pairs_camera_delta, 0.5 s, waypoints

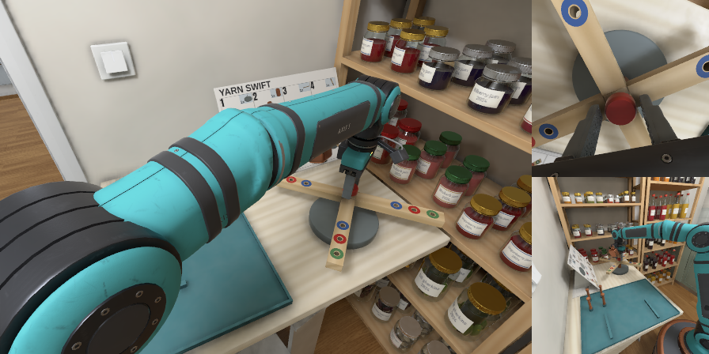R 206 24 721, -1 78 63, -52 53 -67, 47. Base. Camera 596, 1 -78 -63

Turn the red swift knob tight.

position x=+0 y=+0 z=+0 rotation rx=+0.2 ry=-16.4 rz=-13.1 grip=-25
